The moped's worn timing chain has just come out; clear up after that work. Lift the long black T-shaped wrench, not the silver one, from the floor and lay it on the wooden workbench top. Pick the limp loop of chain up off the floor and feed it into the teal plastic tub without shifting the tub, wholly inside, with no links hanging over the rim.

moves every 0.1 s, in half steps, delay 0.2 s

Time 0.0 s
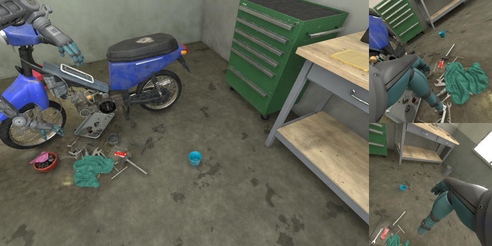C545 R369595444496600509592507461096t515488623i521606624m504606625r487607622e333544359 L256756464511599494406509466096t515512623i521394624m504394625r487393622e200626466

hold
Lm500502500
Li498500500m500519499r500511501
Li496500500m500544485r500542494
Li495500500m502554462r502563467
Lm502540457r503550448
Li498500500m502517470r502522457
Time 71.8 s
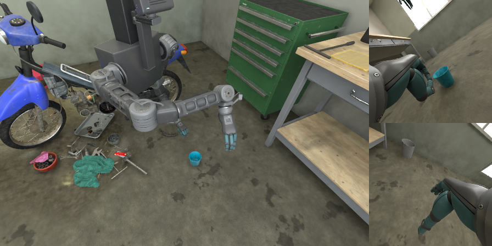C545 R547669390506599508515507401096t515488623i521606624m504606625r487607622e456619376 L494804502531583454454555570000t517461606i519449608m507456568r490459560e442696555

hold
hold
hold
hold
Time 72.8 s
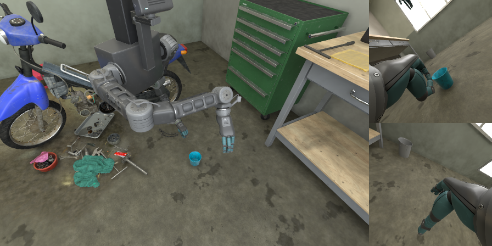C545 R546670389506600508514507401096t515488623i521606624m504606625r487607622e455619376 L494804501530583453455555570000t517461606i519449608m507456568r490459560e443696554

L492506464504512498500e521504511
L488508461504514500500t500499499e526506509
L482512459506516500500e529506511
L472516463508518500500i501501499e533506514
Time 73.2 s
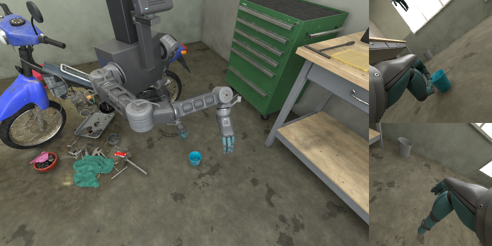C545 R546670389506600508514507401096t515488623i521606624m504606625r487607622e455619376 L493806495528584453461554574000t517461606i519449608m507456568r490459560e447697556

L463520468512522501500e535506516
L453526480514524503500e537504516
L446530491516526503500e539504516
L440534505520528503500e539502518
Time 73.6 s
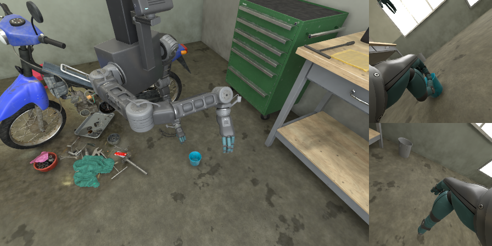C545 R546670389506600508514507401096t515488623i521606624m504606625r487607622e455619376 L487809488521587456471549582000t517461606i520449608m507456568r490459560e454698559

L435536521522528503500e539500520
L432540539526530503500e541498520
L433542559528530503500t501498499i500502499e541496520
L438542573528530503500e539496522
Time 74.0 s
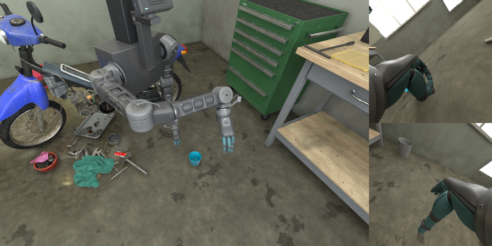C545 R546669389506600508514507401096t515488623i521606624m504606625r487607622e455619376 L474816490512593465486537592000t517461606i520449608m507456568r490459560e461698562

L444540585528530503500e537496522
L447536594528530503500t500498499e535494522
L455530596528528503500e533492520
L463526596526524501500e529492517
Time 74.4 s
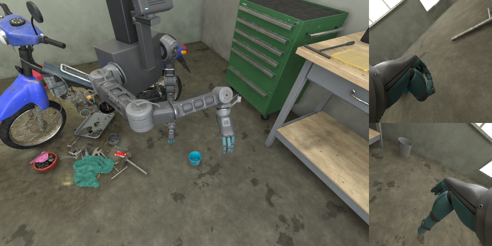C545 R546670389506600508514507401096t515488623i521606624m504606625r487607622e455619376 L462825506505598482506518598000t518461606i520449607m507456568r490459560e468697566

L472522591524520501500e525492515
L478516581522518501500e521494513
L485512567518516501500e517494511
L489508552512512501500
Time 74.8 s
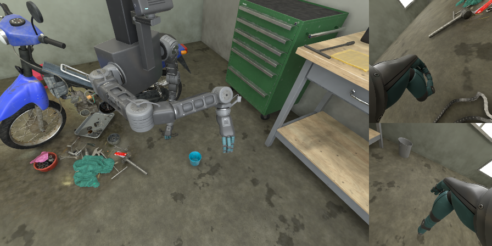C545 R546670389506599508514507401096t515488623i521606624m504606625r487607622e455619376 L455830526502600499522501598000t517461606i520449607m507456568r490459560e473695569

L494506534508506500500
L497502514
L498500502
hold
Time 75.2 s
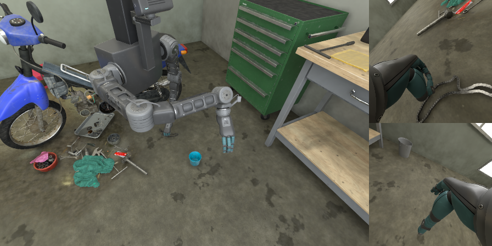C545 R546670389506599508514507401096t515488623i521606624m504606625r487607622e455619376 L453831536503600507528493596000t517461606i520449607m507456568r490459560e475695571

hold
hold
L500518500508500498500i500501499r500500501
L500536498514498497500t500501500i499497500m500501502r500500502
L498544494512498499500t500505501i498492501m500501505r500501504
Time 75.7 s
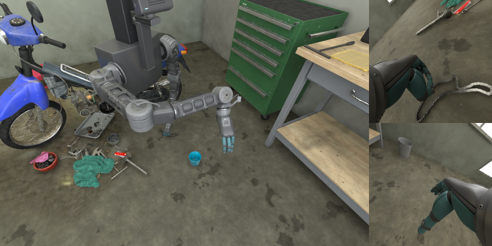C545 R546670389506599508514507401096t515488623i521606624m504606625r487607622e455619376 L453832536503600508528491595000t517461606i520449607m507456568r490459560e474695570

L496536494t500507502i498490501m500500506r500501505
L500522498t500505500m500500502
Lm500500502
hold
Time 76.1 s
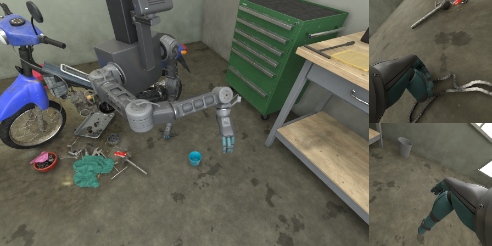C545 R546669388506600508514507401096t515488623i521606624m504606625r487607622e455619376 L453839535503599513528486595004t517467607i518440608m507457573r490460565e470700556

hold
Li500500499
hold
L498502500500498498500
